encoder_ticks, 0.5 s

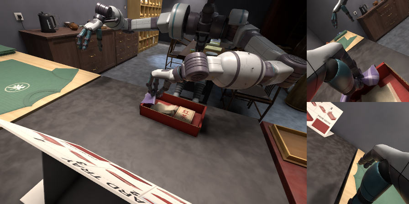R joints -17 72 60 121 71 -55 17, 594 -573 1033, 25 0 -97, 97 2 25, 119, tips 22 -14 152, 30 129 154, 6 130 155. L joints 106 30 -81 91 116 -55 -53, 701 -106 920, -4 -25 -97, 18 95 -26, 0, tips 20 -44 153, 30 -61 154, 7 -60 153. Torso joints 396. Base. Camera 1273 85 1271, -78 -27 -56, -38 92 10
1855,2868,2727,3420,2860,1417,2236,119,22,-14,152,30,129,154,6,130,155,3256,2391,1127,3087,3371,1427,1447,0,20,-44,153,30,-61,154,7,-60,153,396,0,0,2048

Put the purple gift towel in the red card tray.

1854,2868,2726,3421,2858,1417,2237,119,22,-14,152,30,130,154,6,130,155,3191,2444,1173,3088,3439,1435,1352,0,24,-67,145,29,-47,149,6,-57,151,396,0,0,2048
